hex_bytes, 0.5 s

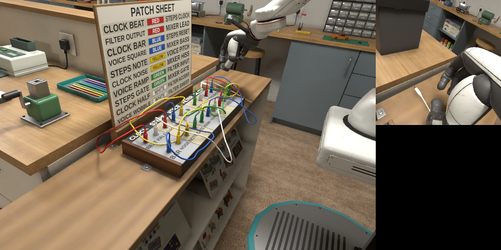R 155 312 999, -32 94 14, -3 -15 99, 10, tips 25 44 154, 25 89 157, 9 62 105, -14 57 94, -30 56 85. Base. Camera 421, 3 51 86, 100 -6 0

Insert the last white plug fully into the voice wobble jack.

72D8FB9427E0977C0BED9800800800800800800800800800800800800800800800800800800
